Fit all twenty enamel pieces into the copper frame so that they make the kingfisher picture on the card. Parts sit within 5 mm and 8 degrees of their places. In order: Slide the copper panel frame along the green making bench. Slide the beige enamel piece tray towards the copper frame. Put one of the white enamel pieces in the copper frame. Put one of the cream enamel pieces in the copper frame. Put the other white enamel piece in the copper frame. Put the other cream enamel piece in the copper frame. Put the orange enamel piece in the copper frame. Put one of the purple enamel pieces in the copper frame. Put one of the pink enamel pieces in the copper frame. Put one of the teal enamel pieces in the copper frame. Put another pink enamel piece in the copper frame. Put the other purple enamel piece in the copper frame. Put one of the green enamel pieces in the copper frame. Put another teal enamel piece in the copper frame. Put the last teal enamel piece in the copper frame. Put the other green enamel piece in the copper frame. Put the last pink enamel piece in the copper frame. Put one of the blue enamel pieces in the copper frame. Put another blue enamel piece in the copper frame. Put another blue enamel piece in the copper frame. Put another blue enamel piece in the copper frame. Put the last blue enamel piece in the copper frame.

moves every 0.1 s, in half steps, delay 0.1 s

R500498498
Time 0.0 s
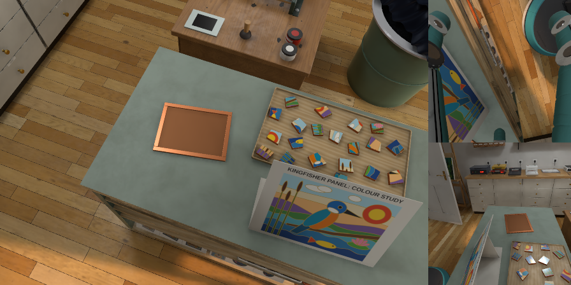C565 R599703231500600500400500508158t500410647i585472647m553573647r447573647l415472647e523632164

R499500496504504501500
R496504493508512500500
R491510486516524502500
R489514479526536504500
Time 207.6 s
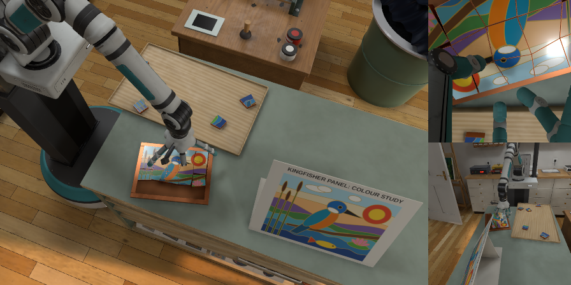C565 R475763371501600500476500597052t500461647i612464629m518525647r481527647l388464629e409631408

R423498593501470502500
R423498593500470502500
R425500593500472500500
R425500593502470500500
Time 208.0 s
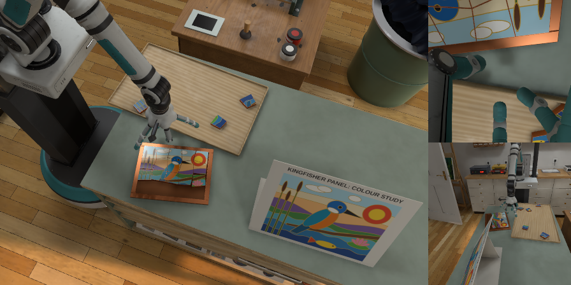C565 R461763390500600499457501590052t500461647i612464629m518525647r481527647l388464629e402623416

R423500593502470500500
R425500591502472500500
R431506585502474500500
R440512572501478502500
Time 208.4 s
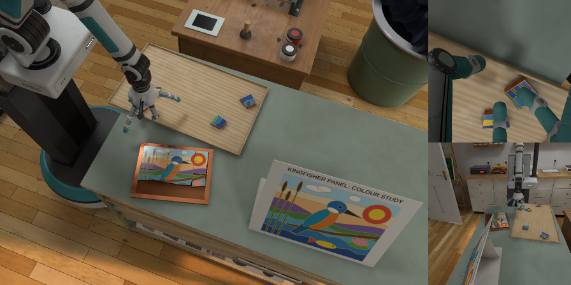C565 R443764412501600499436501577052t500461647i612464629m518525647r481527647l388464629e390615428

R455512551501484502500
R472510531502490500500
R487508513
R495502503
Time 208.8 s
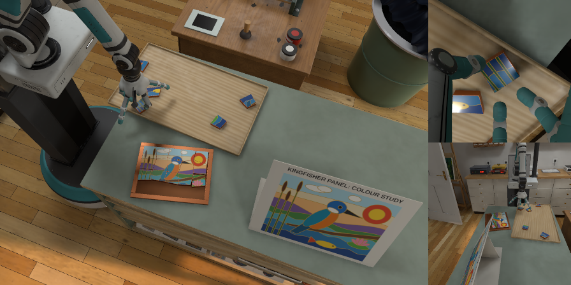C565 R436767421500600500430500571052t500461647i612464629m518525647r481527647l388464629e389614431

R498498500500500500500
hold
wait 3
R497500497
hold
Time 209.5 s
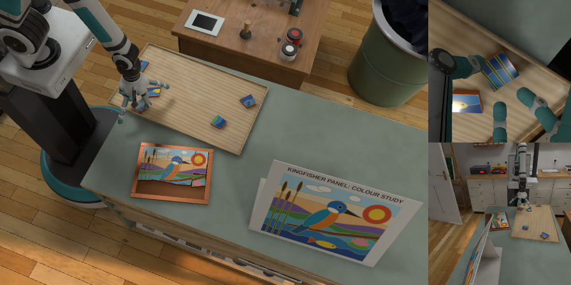C565 R436767421500600500430500571052t500461647i612464629m518525647r481527647l388464629e389614431

R499500498
hold
hold
hold
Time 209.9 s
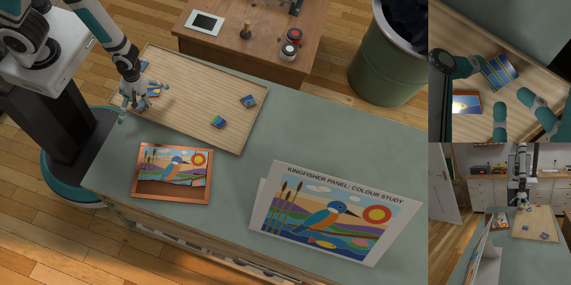C565 R436767420500600500430500571052t500461647i612464629m518525647r481527647l388464629e389614431

R498512500
R498526500
R500524500
R500514500
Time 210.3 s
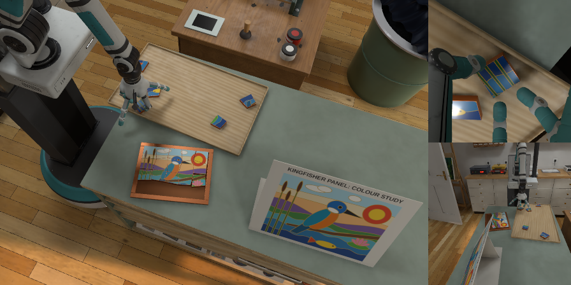C565 R436771421500600500430500571052t500461647i612464629m518525647r481527647l388464629e394616430

R498506500
hold
hold
hold
R499498498t500511501m496495501r504494500
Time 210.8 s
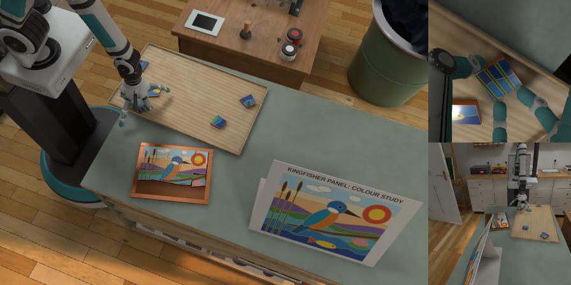C565 R436772421500600500430500571052t500461647i612464629m518525647r481527647l388464629e395617430

hold
Rt500512500m496494500r504494500
Rt500511498m496494498r504493498
Rt500516495m495492497r505491497
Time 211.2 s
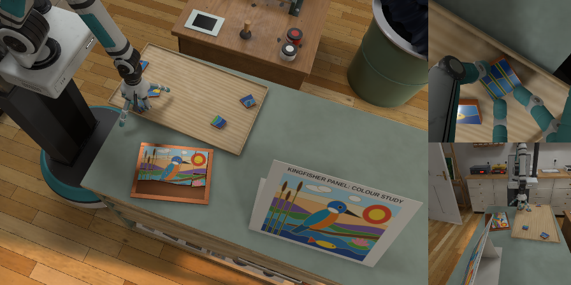C565 R436772421500600500430500571037t500473648i612464629m514521648r484523648l388464629e394617430

Rt500516494m495490495r505489496
Rt500517493m495489495r505488495
Rt500518491m495488495r504487495
Rt500519489m496488495r503487495
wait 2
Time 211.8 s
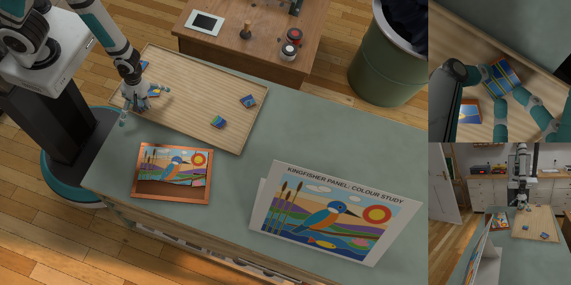C565 R436771420500600500430500571037t500474647i612464629m514521648r485523648l388464629e394617430

hold
R496486499
R497470497
R500466484500504500500
